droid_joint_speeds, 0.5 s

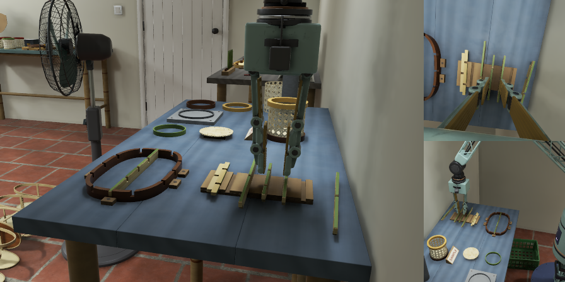R joints 1 46 100 0 34 -90, 833 -8 66, 1 0 -100, 100 -1 1, 33. Torso joints 146. Camera 856 -691 310, -19 93 -30, 98 21 2

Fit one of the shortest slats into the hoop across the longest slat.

[0.10, -0.15, 0.43, 0.00, -0.27, -0.13, 0.81, 0.000]
